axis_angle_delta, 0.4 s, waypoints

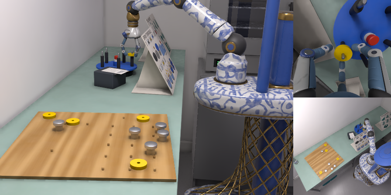R 582 -283 123, 0 1 -100, 64 -77 0, 56, tips 0 -36 146, 31 18 147, -32 18 147. Base. Camera 261 1699 530, 11 -94 -32, -99 -12 2

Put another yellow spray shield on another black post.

position: 0.1 0.2 2.3; gripper: 5.7; thumb: 0.0 0.0 0.0; index: 0.0 0.0 0.0; middle: 0.0 0.0 0.0
base: 0.0 0.0 0.0
